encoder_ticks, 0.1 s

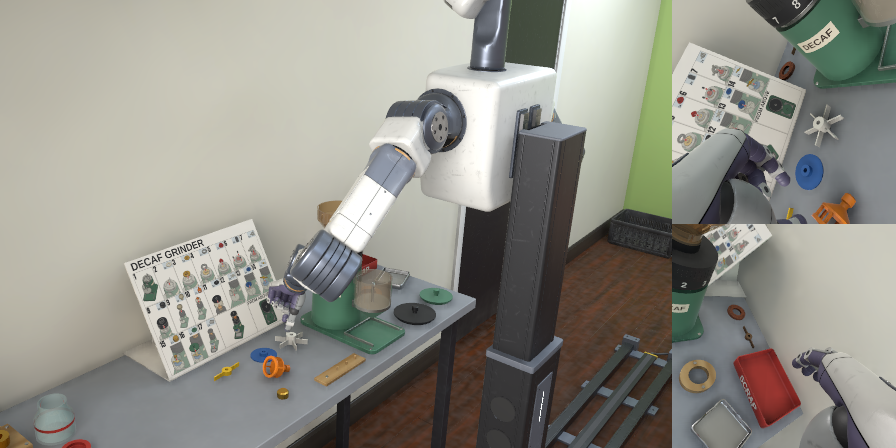R joints -12 53 8 112 68 -63 -25, 438 -370 291, 0 0 -100, 82 57 0, 96, tips 15 -28 113, 21 122 114, 4 123 115, -12 123 112, -29 119 91. L joints -9 58 -38 115 13 -35 18, 370 264 147, 13 17 -98, -78 62 0, 18, tips 15 -24 125, 16 -70 126, 6 -44 74, -10 -40 66, -21 -39 60. Torso joints 921. Base. Camera -642 1353 961, 58 -73 -36, -77 -63 3
1908,2646,2139,3321,2825,1331,1765,96,15,-28,113,21,122,114,4,123,115,-12,123,112,-29,119,91,1943,2703,1617,3358,2194,1646,2247,18,15,-24,125,16,-70,126,6,-44,74,-10,-40,66,-21,-39,60,921,0,0,2048

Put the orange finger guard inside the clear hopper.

1909,2646,2139,3321,2825,1330,1765,96,14,-29,113,21,122,114,4,123,115,-13,122,111,-29,119,91,1876,2547,1675,3348,1946,1520,2311,17,15,-24,125,15,-70,126,6,-44,74,-10,-40,66,-21,-39,60,921,0,0,2048
